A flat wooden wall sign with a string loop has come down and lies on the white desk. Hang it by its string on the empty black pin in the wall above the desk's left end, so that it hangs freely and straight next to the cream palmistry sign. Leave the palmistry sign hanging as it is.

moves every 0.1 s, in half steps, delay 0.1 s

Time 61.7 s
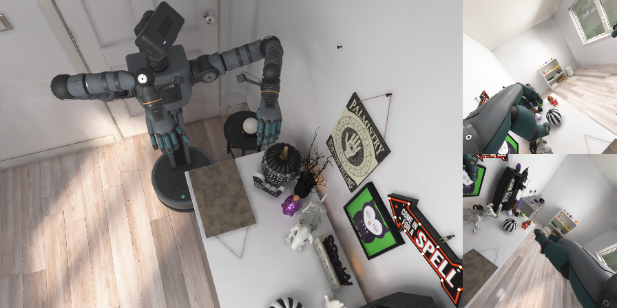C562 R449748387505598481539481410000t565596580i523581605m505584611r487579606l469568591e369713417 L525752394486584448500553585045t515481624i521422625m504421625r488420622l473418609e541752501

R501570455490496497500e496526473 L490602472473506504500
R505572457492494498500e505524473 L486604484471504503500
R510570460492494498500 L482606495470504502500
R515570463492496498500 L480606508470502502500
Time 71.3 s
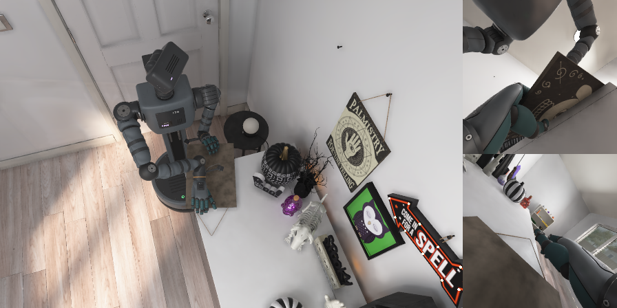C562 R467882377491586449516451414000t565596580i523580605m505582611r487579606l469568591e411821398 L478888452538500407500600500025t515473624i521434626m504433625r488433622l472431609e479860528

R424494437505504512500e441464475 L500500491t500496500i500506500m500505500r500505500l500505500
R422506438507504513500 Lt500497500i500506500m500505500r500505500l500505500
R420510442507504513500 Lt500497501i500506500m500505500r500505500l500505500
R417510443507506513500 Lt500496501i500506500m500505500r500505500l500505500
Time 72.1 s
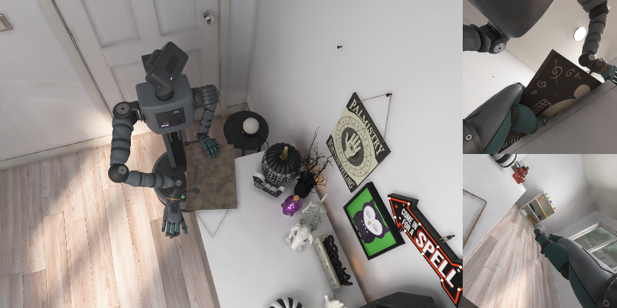C562 R432882351472587460518464409000t565596580i523580605m505584611r487579606l469568591e383809392 L479888450538499408500600499006t515465625i521443626m504443626r487443622l472443609e479861527

R407474471510504503500 L499502502t501486495i499513497m500504498r500504498l501501500
R405468479510504498500 Lt503475488i499518494m500507495r501505498l502503499
R406466489511504492500 Lt504468484i498521491m500510495r501505498l501504499
R404466497511502488500 Lt504469485i498520491l501503499
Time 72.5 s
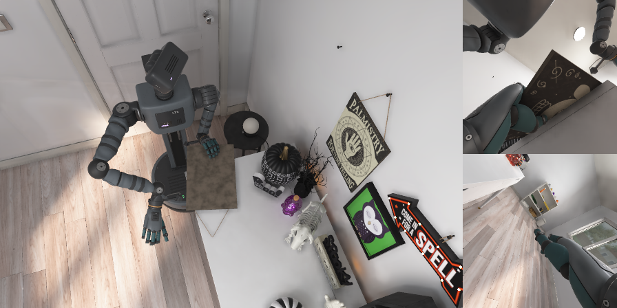C562 R411877345470590468515471405000t565596580i523580605m505584611r487579606l469568591e363803397 L479888450538499408501600499003t515463624i522445626m504444625r488444622l472445610e479861527

R405466509510502485500 Li497520491m501509496
R411468514509500482500e390500575 Lt503469485l501503499
R427474514508500484500e416512569 L499498502496500500500
R444482511507502488500e441512557 L499490502490498497500
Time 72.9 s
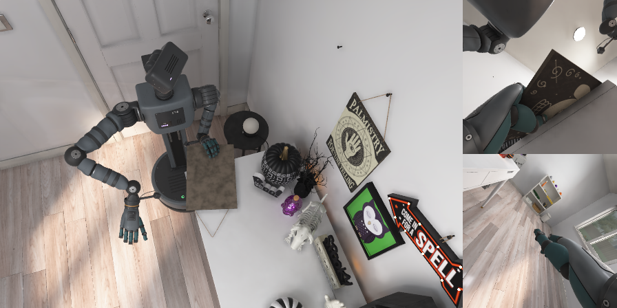C562 R390869347483596476511478403000t565596580i523580605m505584611r487579606l469568591e340802411 L478888450538498408501600498003t515463624i521446626m504445625r488445622l472445610e479861527

R470488509e469510533 L499480502483498493500
R487494507501500498500e484508517 L502472501477498492500
R496498503 L502470501475498491500
L502468501473498490500t505466484i499515493m500505497r500502499
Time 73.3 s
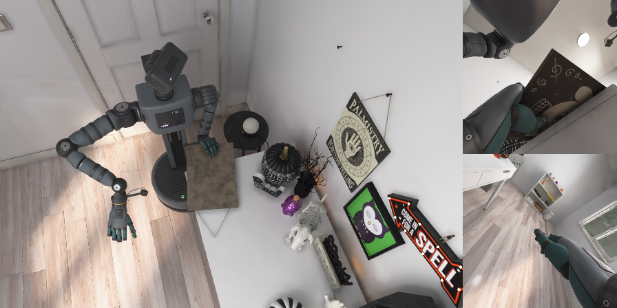C562 R386868348486596478511479403000t565596580i523580605m505584611r487579606l469568591e335804416 L478882450539484409507599485003t514466625i520448625m504447624r488446621l472445610e479863525

L500468500473498490500
L502470501475498491500
R501498503 L502474501477500492500
L502484501483500493500
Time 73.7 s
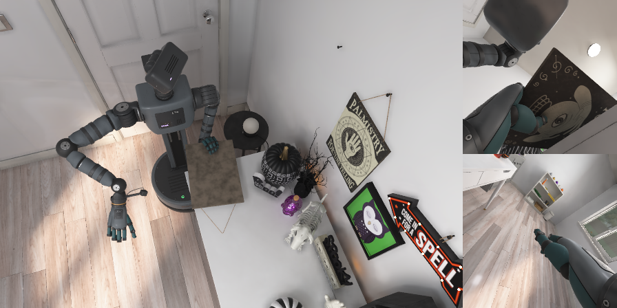C562 R386868348486596478510479403000t565596580i523580605m505584611r487579606l469568591e335804416 L478876450539468413513595471003t514466625i516447625m504447624r488446621l472446610e480865521

L500492500490500497500i503517493m501504498r500501500l500503499
L502496501494500499500
hold
hold
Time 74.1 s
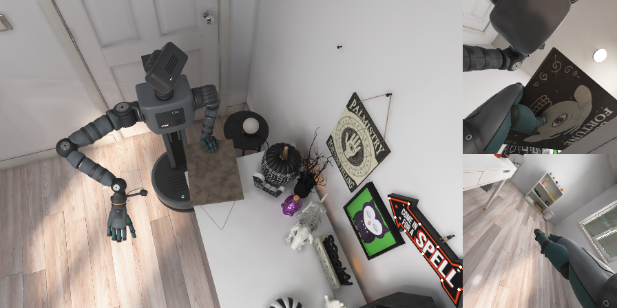C562 R386868348486596478510479403000t565596580i523580605m505584611r487579606l469568591e335804416 L478875450538463415515593467004t515466625i519447626m504447624r488446621l472446609e480866521

hold
hold
R504498502
R505498503 L504498502
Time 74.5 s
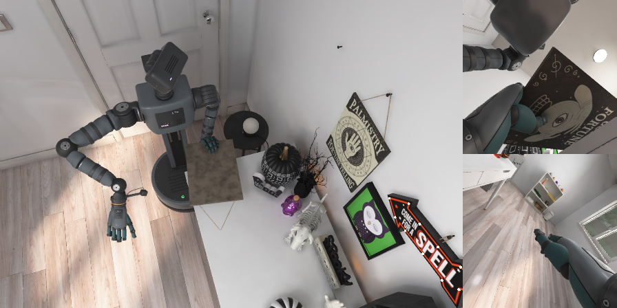C562 R386868348486596478510479403000t565596580i523580605m505584611r487579606l469568591e336804416 L478875450538463415515593467004t515466625i519447626m504447624r488446621l472446610e480866521

hold
hold
hold
L509486505491504500500
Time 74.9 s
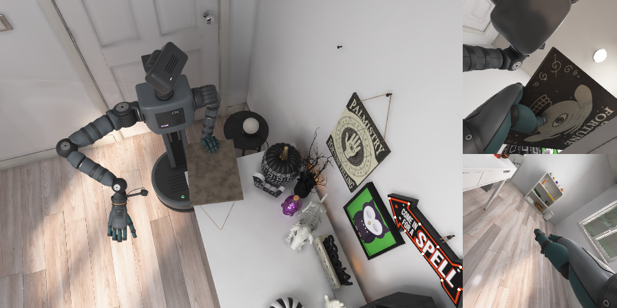C562 R386868348486596478510479403000t565596580i523580605m505584611r487579606l469568591e336804416 L479875450538464415515593467004t515466625i519447626m504447624r488446621l472446610e480865521

L520472506488508498500
L532458508483512498500
L541448508480516496500t504465484i500516493m500503499l499503499
L549436510475520496500
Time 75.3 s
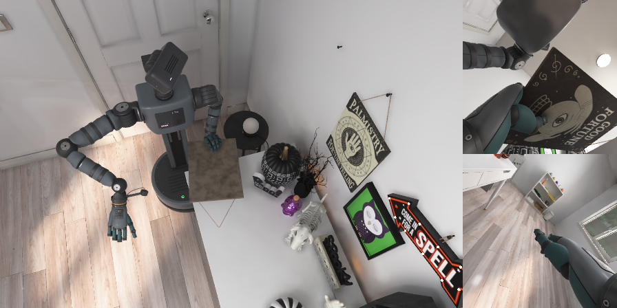C562 R386868348486596478510479403000t565596580i523580605m505584611r487579606l469568591e336804416 L483868451531457415514590459004t515466625i519447626m504447624r488446621l472446610e488863523

L553430510475522496500
L554428508473522495500
L553428507472524497500i501517492r500500501l501504499
L553428507473524499500e533482502
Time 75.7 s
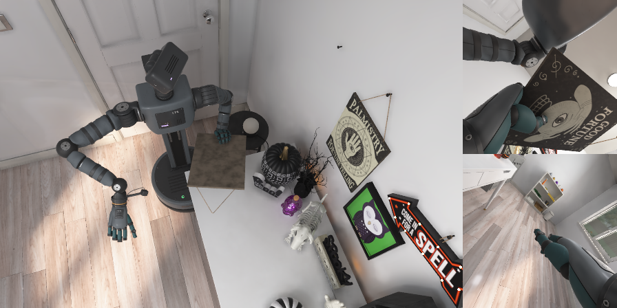C562 R387868348486596478510479403000t565596580i523580605m505584611r487579606l469568591e336804416 L494852453515442420509582443004t515465625i518447626m504446625r488446621l471446609e502857524

L552428505473522499500i499516493e506492506
R499500502 L552428505472522501500i493511495r501505498e495500502
L550430504473524504500e491508495
L549432501476524508500t503466483i500518492l503504499e491512491
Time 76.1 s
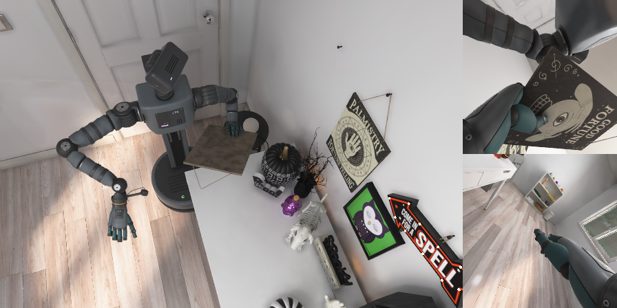C562 R387868348486596478510479403000t565596580i523580605m505584611r487579606l469568591e336804416 L505836454501429430497570429003t515465625i519446626m504446625r488447622l470447609e503856524

L547434500476524508500e494516486
L546438502477524510500i497517493l503504499e492518480
L546442502477524513500i492512495r500503499e501514480
L547444505479524514500e517504482
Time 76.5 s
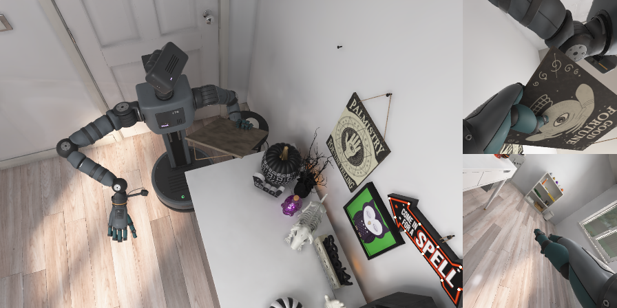C562 R387868348486596478510479403000t565596580i523580605m505584611r487579606l469568591e336804416 L515822455492418443480558421003t517465624i524446626m504447625r488447622l472447610e503859520

L545450505479524514500i498518492l503504498
L543456509479524514500
L543460513481524515500
L543466516483524516500
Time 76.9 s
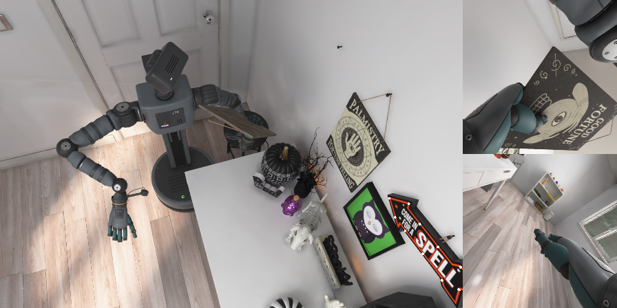C562 R387868348486596478510479403000t565596580i523580605m505584611r487579606l469568591e336804416 L527811457491410458458542419003t515464624i521446626m504446625r488448622l472449609e508858517

L544470519483526516500t503467484i499519492r500503499l501502499
L546474520484526517500
L548480521486526518500
L552484521486526518500
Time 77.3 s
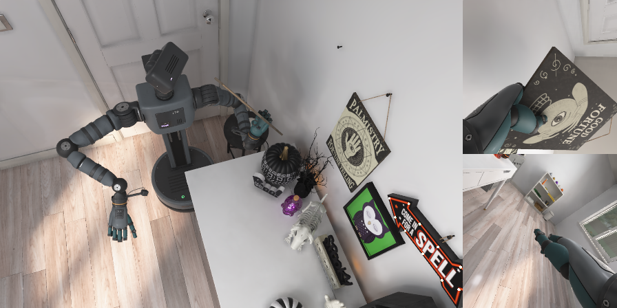C562 R387868348486596478510479403000t565596580i523580605m505584611r487579606l469568591e336804416 L536806461493405469441529425003t515464624i520445626m504446625r487448622l472449609e511856517

L555486520488526519500
L560490518491526518500e515480515
L562492515491526518500e517478516
L564494511493524517500
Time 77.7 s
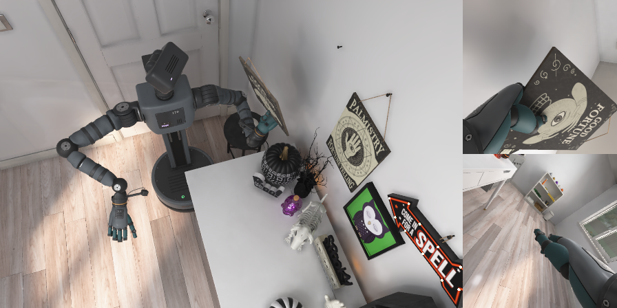C562 R387868348486596478510479403000t565596580i523580605m505584611r487579606l469568591e336804416 L549804465500403477424515437003t515464624i519445626m504446625r487448622l472449609e515852519

L561494509494522515500
L554496508495520513500t504467484i500521491
L546496506495518513500
L537496506499514511500
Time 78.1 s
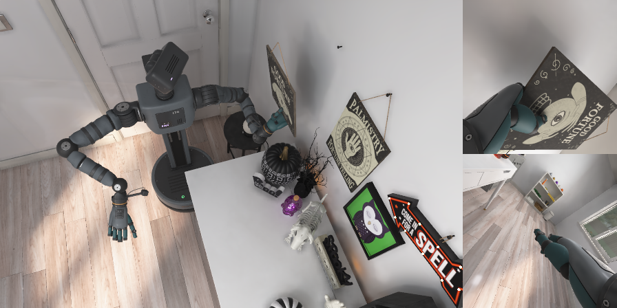C562 R387868348486596478510479403000t565596580i523580605m505584611r487579606l469568591e336804416 L563803467506402481413504450003t515464624i520445627m504446625r487448622l472449609e516849521

L527496505498512508500
L519496503499508506500e507488508
L512494502498504504500
L506496501501502503500
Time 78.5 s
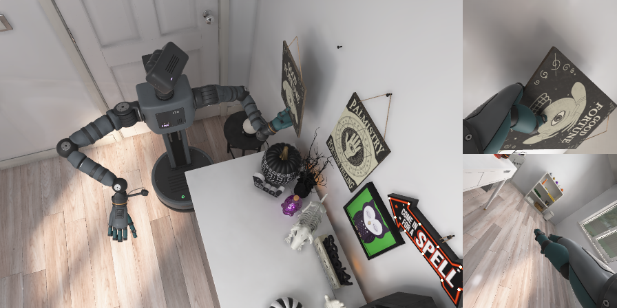C562 R387868348486596478510479403000t565596580i523580605m505584611r487579606l469568591e336804416 L569803468510402481410499457003t515463624i520445627m504446625r487448622l472449609e518847522

hold
hold
hold
hold
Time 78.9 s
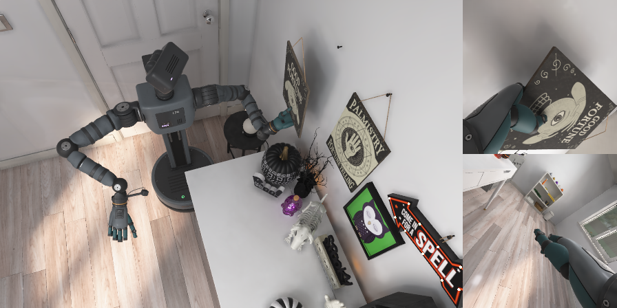C562 R387868348486596478510479403000t565596580i523580605m505584611r487579606l469568591e336804416 L570803468511402481409498458003t515463624i520445627m504446625r487448622l472449609e517847522

Lr501503499l500501500
L495494502
hold
L495496502502500501500
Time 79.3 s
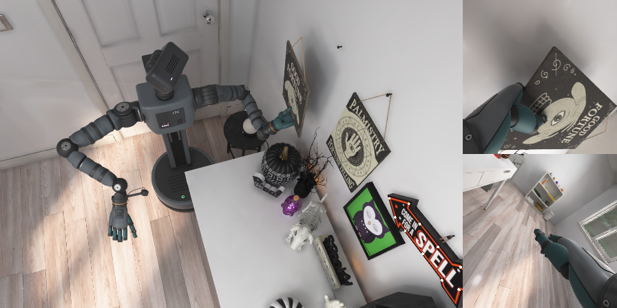C562 R387868348486596478510479403000t565596580i523580605m505584611r487579606l469568591e336804416 L570803468511402481409498458003t515463624i520445627m504446625r488448622l472449609e517847522

hold
hold
L500496500499500502500
L502496496497500505500t503468484m500503499l500502499
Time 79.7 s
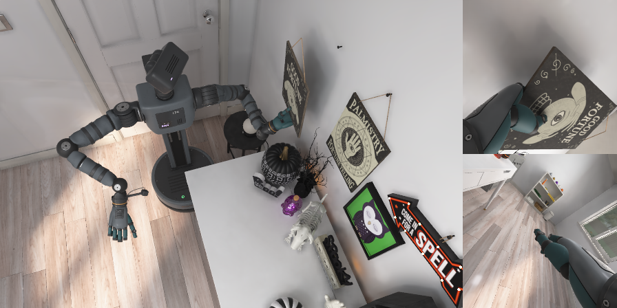C562 R387868348486596478510479403000t565596580i523580605m505584611r487579606l469568591e336804416 L570803468512403480409498458003t515463624i520445627m504446625r488448622l472449609e517847523

L505496496495498509500
L507498495496498512500
L510500494498498512500
L509500496495498513500
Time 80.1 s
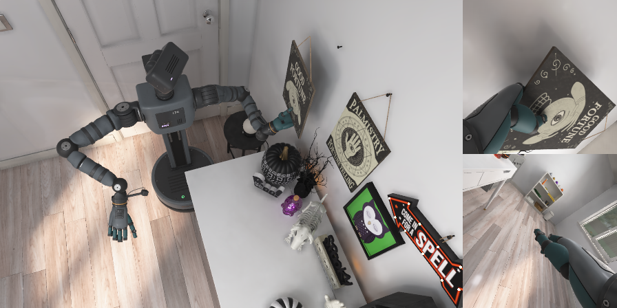C562 R387868348486596478510479403000t565596580i523580605m505584611r487579606l469568591e336804416 L572804467520403483410489457003t515463624i520444627m504446625r488448622l471450609e517848520

L512500499495498513500
L515502501496500512500
L519504503496500512500
L522506505496498512500
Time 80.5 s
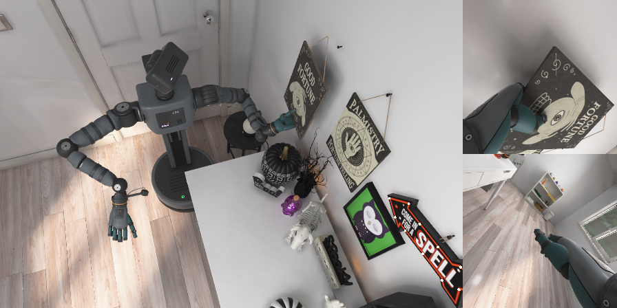C562 R387868348486596478510479403000t565596580i523580605m505584611r487579606l469568591e336804416 L576805467529405487412479457003t515463624i520444627m504446625r488448622l471450608e517850519

L523508508496498512500t503468485i499523490l501501500
L522510509497500510500e504498497
L518508509498500508500e504494500
L512504507499500506500
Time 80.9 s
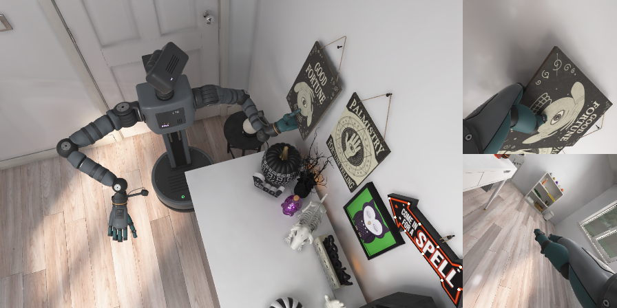C562 R387868348486596478510479403000t565596580i523580605m505584611r487579606l469568591e336804416 L581808468536408489414471457003t516463624i522444627m504446625r488448622l472449609e518850518

L507500504t502469485i498522490m500504498l501502499
L503498504
L501496503499500502500
hold
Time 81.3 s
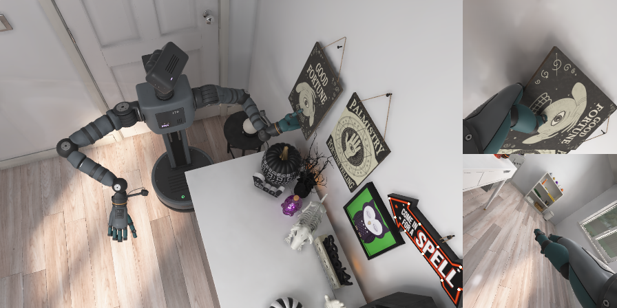C562 R387868348486596478510479403000t565596580i523580605m505584611r487579606l469568591e336804416 L583809469537408489415471457003t515463624i519445626m503446625r488448622l471449609e518850518

hold
L497504505501500503500
L497512510
L497520510503498504500
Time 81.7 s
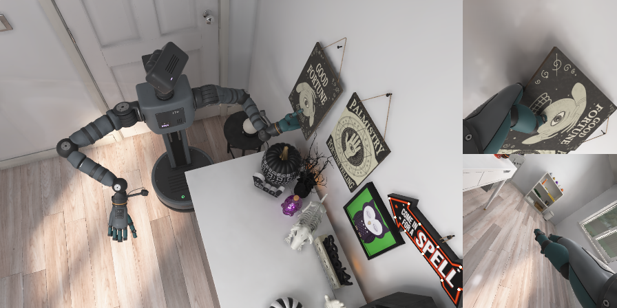C562 R387868348486596478510479403000t565596580i523580605m505584611r487579606l469568591e336804416 L582810469538408489415471457003t515463624i519445626m503446625r488448622l471449609e517850519

L497524510
L497526510501498503500
L497528505502498501500t501476490i500518492m501502499r500503499
L498522504t500491497i501506498m500501499r500501500l500501500
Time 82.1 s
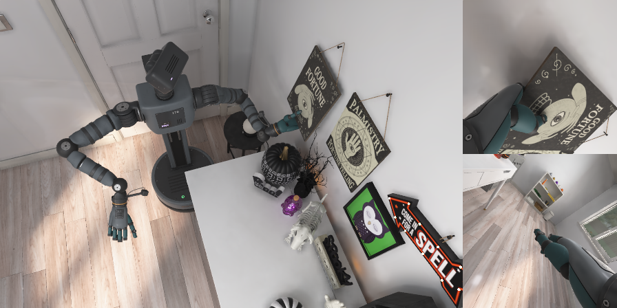C562 R387868348486596478510479403000t565596580i523580605m505584611r487579606l469568591e336804416 L582816471538408488416471455003t515463624i519445626m503446625r488448622l471449609e514852519

L498512504t500501500i501500500m500499500r500499500l500499500
L499504502t500501500i502499500r500498500l500498500e504498500
Lt500502500i500498500m500498500r500498500l499498500
Lt500502500i500498500m500497500r500497500l500498500
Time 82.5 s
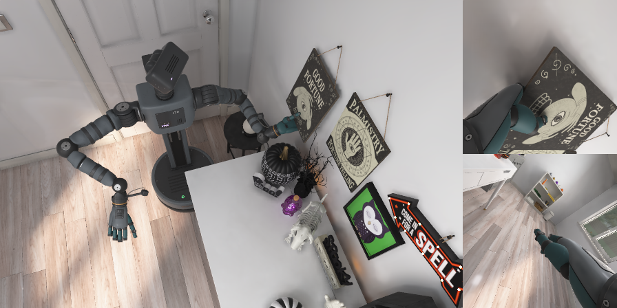C562 R387868348486596478510479403000t565596580i523580605m505584611r487579606l469568591e336804416 L582819471538408488416471455007t515466624i519443627m504445625r488447622l471448609e515852519

Lt500505500i500493500m500494500r500493500l500493500
Lt500509500i501485500m500490500r500487500l501486500
L499502502t500506500i502485499r500489499l501487500
L499512502501500503500i502492498
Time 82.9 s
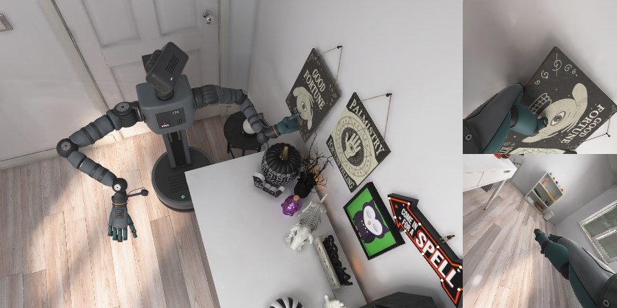C562 R387868348486596478510479403000t565596580i523580605m505584611r487579606l469568591e336804416 L582819471538408488416471455025t515473624i520430626m504435625r488435622l471435609e515852519

L501526503503500506500i501502499l501495500
L504538505504500509500r500499500
L508544506504500509500i500505500
L510542507504500509500
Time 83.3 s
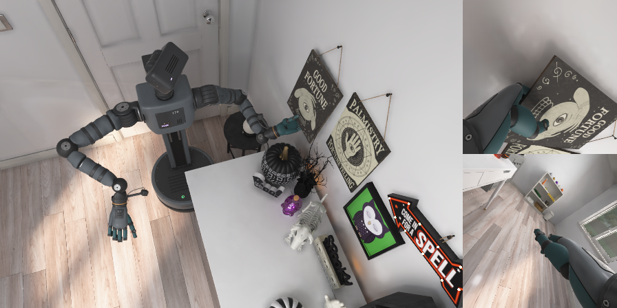C562 R387868348486596478510479403000t565596580i523580605m505584611r487579606l469568591e336804416 L583825471543411486417468454026t515474624i521432625m504434625r488433621l472431609e513853520

L511542508506500510500e499500502
L512542507508498511500e501498503
L511542506511498510500
L506542506511500508500
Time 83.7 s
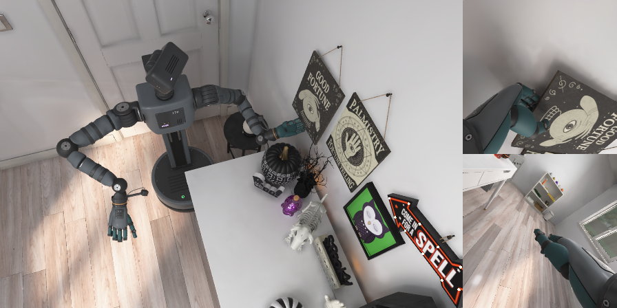C562 R387868348486596478510479403000t565596580i523580605m505584611r487579606l469568591e336804416 L587836472550416481421464451025t515474624i521433625m504433625r488433621l473430609e512854520

L501544507510500507500
L498544508511500506500
L483532511507500504500
L464518517504500502500i500499500m500499500r500499500l500499500
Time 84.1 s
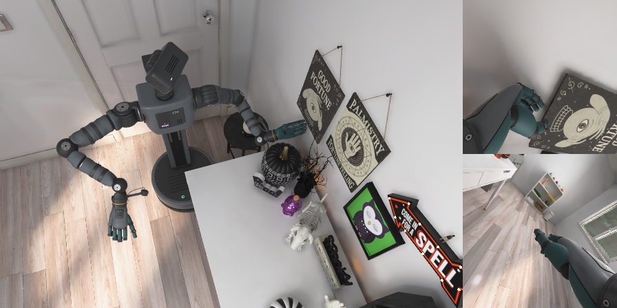C562 R387868348486596478510479403000t565596580i523580605m505584611r487579606l469568591e336804416 L587845473553419475422464449025t515474624i521434625m504433625r488433621l473430609e509855521

L445506523t500506500i500493500m500493500r500493500l500494500e473496529
L430504526t500512500i500488500m500488500r500489500l500488500e466492534
L422504529t500517500i500483500m501485500r500488501l500486500e459492535
L421502530t500518500i500482500m501484500r500486501l500484499e457492534
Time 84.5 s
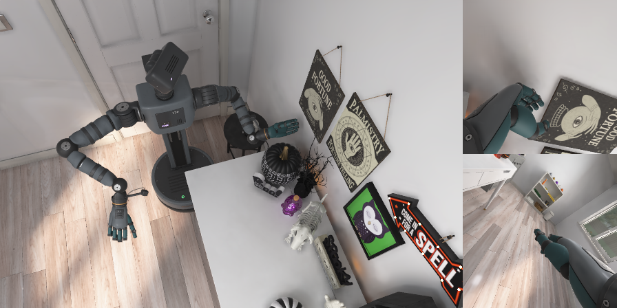C562 R387868348486596478510479403000t565596580i523580605m505584611r487579606l469568591e336804416 L574847478554420474422464448041t515481624i521425625m503425625r488425621l473422609e501853529

L427500527t500518500i500482500m500482500r500483500l500485497
L433498524t500516500i500482500m500481500r500481500l500485495
L447498519t500518499i500486500m500481500r500482499l500486494
L464498513l499490495
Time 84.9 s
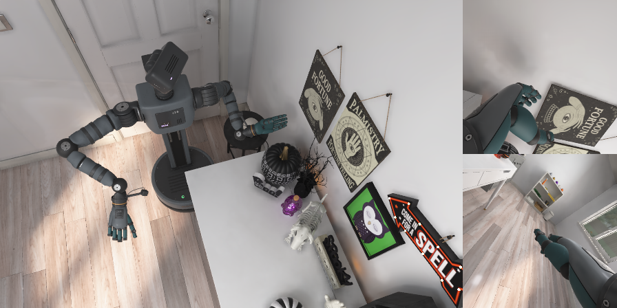C562 R387868348486596478510479403000t565596580i523580605m505584611r487579606l469568591e336804416 L558847483554420474422464448085t515503625i521402626m504403626r487404622l473403606e493851535

L480498508i500495499r500492499
hold
Lt500501500
Lr500499500l500501501
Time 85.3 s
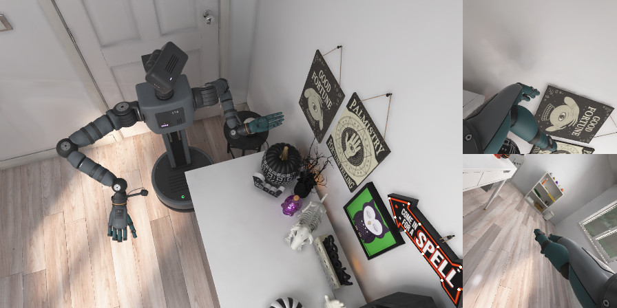C562 R387868348486596478510479403000t565596580i523580605m505584611r487579606l469568591e336804416 L554846484554420474422464448096t515512623i521394624m504394626r487394621l472395602e491851536

hold
Ll501500500
L501500503
L504502502l500499500
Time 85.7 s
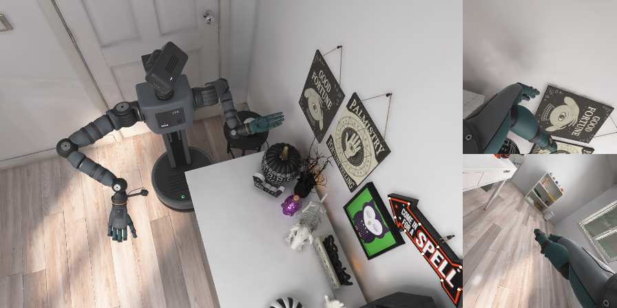C562 R387868348486596478510479403000t565596580i523580605m505584611r487579606l469568591e336804416 L555846484554420474422464448096t515512623i521394624m504394625r487393621l473396603e491851536

hold
hold
hold
hold
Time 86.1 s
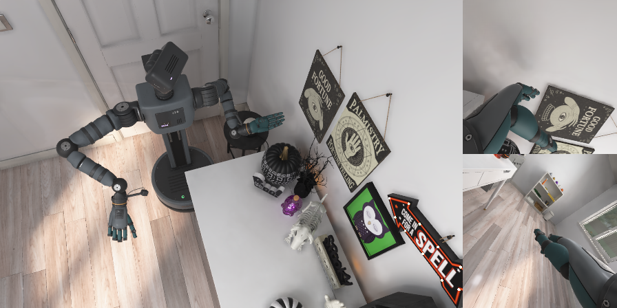C562 R387868348486596478510479403000t565596580i523580605m505584611r487579606l469568591e336804416 L555847484554420474422464448096t515512623i521394624m504394625r487393621l472396602e491851536

hold
hold
hold
hold
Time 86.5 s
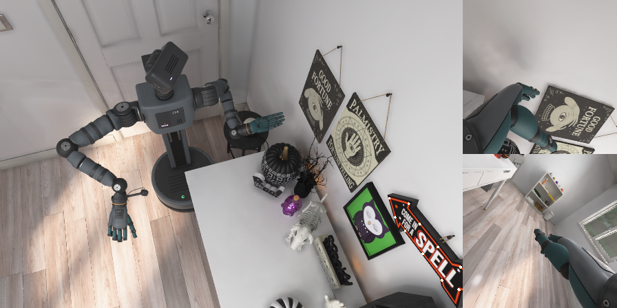C562 R387868348486596478510479403000t565596580i523580605m505584611r487579606l469568591e336804416 L555847484554420474422464448096t515512623i521394624m504394625r487393621l472395602e491851536

hold
hold
hold
hold
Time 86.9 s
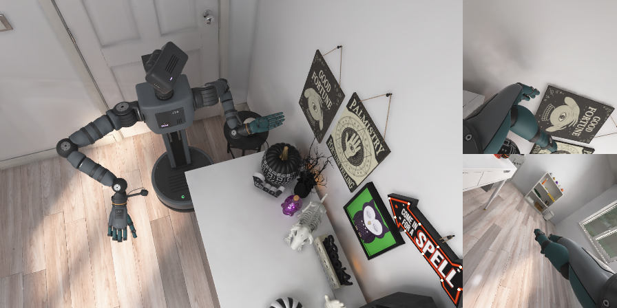C562 R387868348486596478510479403000t565596580i523580605m505584611r487579606l469568591e336804416 L555847484554420474422464448096t515512623i521394624m504394625r487393621l472395602e491851536

hold
hold
hold
hold
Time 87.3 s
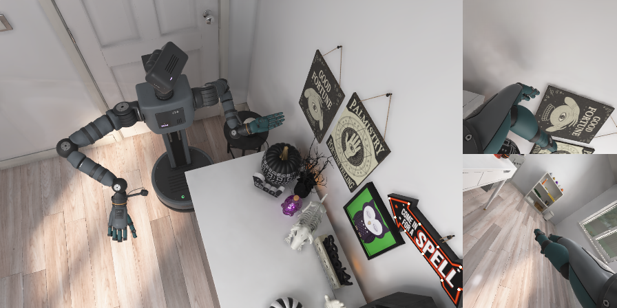C562 R387868348486596478510479403000t565596580i523580605m505584611r487579606l469568591e336804416 L555847484554420474422464448096t515512623i521394624m504394625r487393621l472395602e491851536

done
